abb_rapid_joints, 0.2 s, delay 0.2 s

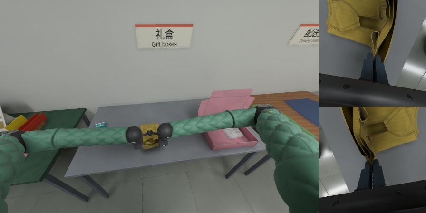R joints 71 40 -101 129 42 -78 2, 585 -45 171, 37 10 -92, 92 6 38, 4. L joints 64 45 -94 131 39 -82 3, 576 87 170, 38 -6 -92, -92 -6 -38, 3. Torso joints 848. Base. Camera 150 -7 819, 78 -6 -62, -8 -100 0
T_ROB_R: MoveAbsJ [71.5,39.8,-100.6,129.0,41.6,-77.6,1.7], vmax, fine, tool0;
T_ROB_R: g_MoveTo 4.1;
T_ROB_L: MoveAbsJ [64.4,44.6,-93.8,131.3,38.9,-82.2,3.2], vmax, fine, tool0;
T_ROB_L: g_MoveTo 3.5;
Set_torso [848.2];
Set_base [0.0,0.0,0.0];

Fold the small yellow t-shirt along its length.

T_ROB_R: MoveAbsJ [74.8,38.5,-97.1,121.8,59.5,-76.4,-6.7], vmax, fine, tool0;
T_ROB_R: g_MoveTo 4.7;
T_ROB_L: MoveAbsJ [67.9,43.9,-89.8,124.7,56.7,-81.0,-4.5], vmax, fine, tool0;
T_ROB_L: g_MoveTo 4.2;
